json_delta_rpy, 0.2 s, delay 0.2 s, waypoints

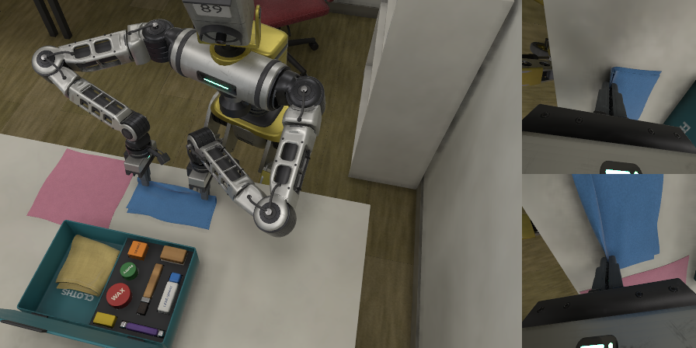R 304 -156 24, 16 4 -99, 95 25 17, 2. L 256 24 24, 16 4 -99, 96 24 17, 3. Base. Camera 775 514 1132, -49 -29 -82, -50 87 0

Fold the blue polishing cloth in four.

{"right": {"position": {"x": -3.1, "y": -1.9, "z": -2.1}, "rotation": {"roll": 0.3, "pitch": -0.4, "yaw": 0.0}}, "left": {"position": {"x": -4.3, "y": -0.3, "z": -1.6}, "rotation": {"roll": 0.1, "pitch": 0.0, "yaw": 0.0}, "grip": 0.00}}
